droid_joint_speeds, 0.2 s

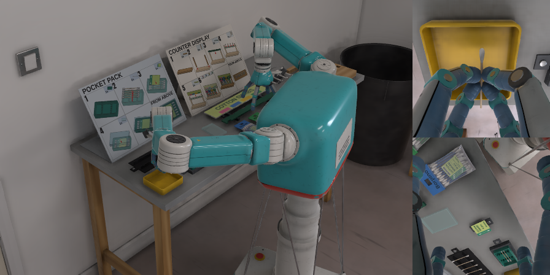R joints 102 46 -52 135 119 -97 26, 241 -110 990, 0 0 -100, 0 100 0, 126, tips 0 -73 123, 72 0 123, 0 72 123, -72 0 123. L joints 88 76 -81 115 -82 80 -4, 432 296 860, 1 0 -100, 50 -87 1, 6, tips 0 10 123, 9 0 123, 0 -9 123, -10 0 123. Torso joints 328. Base. Camera -425 1617 2000, 39 -75 -54, -89 -46 0

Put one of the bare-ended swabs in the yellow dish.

[-0.01, 0.00, -0.01, 0.00, -0.01, 0.00, 0.00, 0.00, 0.000, 0.000, 0.000, 0.000, 0.000, 0.000, 0.000, 0.000, 0.000, 0.000, 0.000, 0.000, 0.01, -0.03, -0.21, 0.01, -0.08, -0.18, 0.02, 0.98, 0.000, 0.000, 0.000, 0.000, 0.000, 0.000, 0.000, 0.000, 0.000, 0.000, 0.000, 0.000, 0.002, 0.000, 0.000, 0.00]
